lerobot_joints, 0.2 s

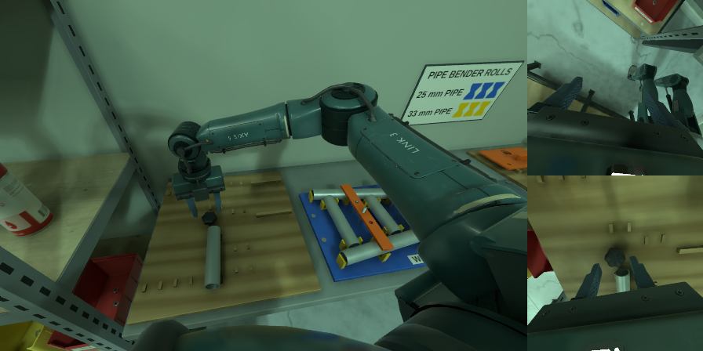R joints 95 16 -105 82 -83 77 71, 497 -42 71, 0 0 -100, -11 -99 0, 51. L joints 107 117 -88 139 -82 108 -152, 201 421 175, 0 1 -100, 8 -100 -1, 110. Torso joints 372. Base. Head -24 40. Camera 107 -35 489, 70 -31 -64, -41 -91 0
{"right_j1.pos": 94.6, "right_j2.pos": 16.0, "right_j3.pos": -105.5, "right_j4.pos": 81.6, "right_j5.pos": -83.3, "right_j6.pos": 76.9, "right_j7.pos": 70.6, "right_grip.pos": 46, "left_j1.pos": 107.3, "left_j2.pos": 117.4, "left_j3.pos": -87.8, "left_j4.pos": 139.3, "left_j5.pos": -81.9, "left_j6.pos": 107.6, "left_j7.pos": -152.4, "left_grip.pos": 100, "t1.pos": 371.7, "forward.pos": 0.0, "left.pos": 0.0, "turn_left.pos": 0.0, "pan.pos": -23.9, "tilt.pos": 40.0}

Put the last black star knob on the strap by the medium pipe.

{"right_j1.pos": 92.6, "right_j2.pos": 15.7, "right_j3.pos": -107.5, "right_j4.pos": 80.7, "right_j5.pos": -84.3, "right_j6.pos": 73.6, "right_j7.pos": 69.9, "right_grip.pos": 46, "left_j1.pos": 107.6, "left_j2.pos": 117.6, "left_j3.pos": -88.4, "left_j4.pos": 139.4, "left_j5.pos": -82.2, "left_j6.pos": 107.5, "left_j7.pos": -152.4, "left_grip.pos": 100, "t1.pos": 373.6, "forward.pos": -0.1, "left.pos": 0.0, "turn_left.pos": 0.0, "pan.pos": -23.9, "tilt.pos": 40.0}
